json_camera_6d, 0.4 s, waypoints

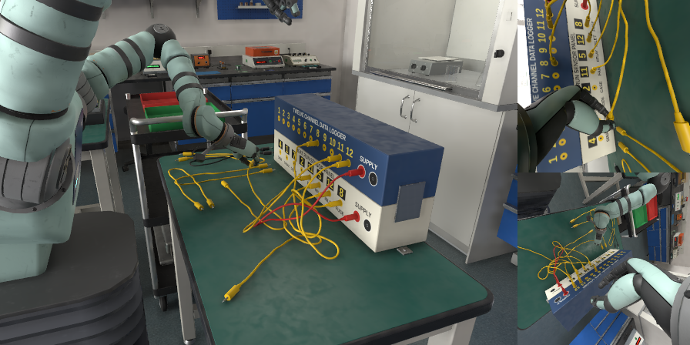R 54 -267 640, 56 82 13, -30 6 95, 9, tips 13 24 104, 13 54 105, 5 37 63. L -22 -26 1060, 19 46 87, -96 -10 26, 2, tips 13 -30 104, 13 -51 106, 6 -38 53. Base. Camera 458, -1 -92 -39
{"right": {"position": [0.054, -0.267, 0.640], "rotation": [-0.769, 0.573, -0.285, -0.304, 0.064, 0.950], "gripper": 0.009, "thumb": [0.013, 0.024, 0.104], "index": [0.013, 0.054, 0.105], "middle": [0.005, 0.037, 0.063]}, "left": {"position": [-0.022, -0.026, 1.060], "rotation": [-0.202, 0.885, -0.419, -0.961, -0.095, 0.261], "gripper": 0.002, "thumb": [0.013, -0.030, 0.104], "index": [0.013, -0.051, 0.106], "middle": [0.006, -0.038, 0.053]}, "base": [0.000, 0.000, 0.000]}

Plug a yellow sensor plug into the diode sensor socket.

{"right": {"position": [0.054, -0.267, 0.640], "rotation": [-0.768, 0.573, -0.285, -0.304, 0.065, 0.951], "gripper": 0.009, "thumb": [0.013, 0.024, 0.104], "index": [0.012, 0.055, 0.105], "middle": [0.005, 0.037, 0.063]}, "left": {"position": [-0.010, -0.031, 1.060], "rotation": [-0.395, 0.852, -0.343, -0.840, -0.184, 0.510], "gripper": 0.000, "thumb": [0.014, -0.037, 0.102], "index": [0.014, -0.043, 0.104], "middle": [0.006, -0.038, 0.052]}, "base": [0.000, 0.000, 0.000]}
